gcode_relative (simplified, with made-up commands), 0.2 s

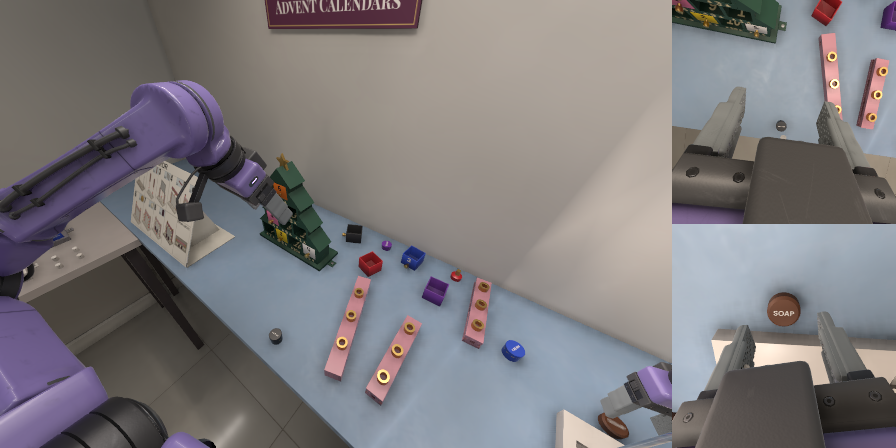R 455 -424 918, -1 0 -100, 1 -100 0, 64. L 439 298 1200, 45 -12 -88, -25 -97 0, 72. Base. Camera 130 32 1468, 72 30 -62, 38 -93 0

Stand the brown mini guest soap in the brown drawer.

T1 G91 G1 X0.8 Y-0.2 Z-0.9
